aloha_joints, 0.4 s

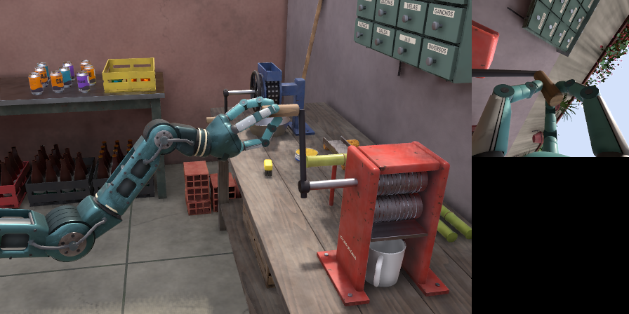R joints -85 64 73 -14 -63 10, 204 753 1151, 29 86 42, -13 -40 91, 20, tips 0 -23 151, 16 9 152, -12 7 152. Torso joints 439. Camera 928 159 1452, -75 52 -40, 57 82 0
[-1.480, 1.111, 1.270, -0.251, -1.092, 0.179, 0.14, 0.000, -0.023, 0.151, 0.016, 0.009, 0.152, -0.012, 0.007, 0.152, 0.439]

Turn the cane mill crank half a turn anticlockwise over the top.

[-1.557, 1.118, 1.176, -0.437, -1.064, -0.001, 0.14, 0.000, 0.006, 0.135, -0.020, -0.012, 0.121, 0.023, -0.013, 0.120, 0.439]
